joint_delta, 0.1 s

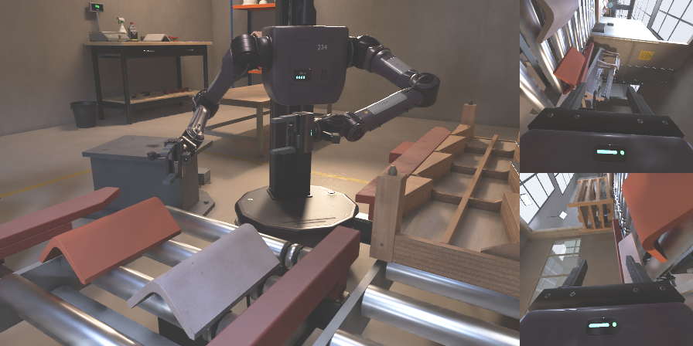R joints -44 25 26 111 9 9 -53, 434 -515 581, 97 -26 0, 0 0 -100, 72. L joints 69 20 -106 97 24 -8 -23, 486 -217 669, 39 -92 0, 0 0 100, 76. Torso joints 377. Camera 1549 -483 919, -93 19 -31, 20 98 0

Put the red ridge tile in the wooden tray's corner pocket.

R496500507508497494503500 L506503503507495495504500 T475
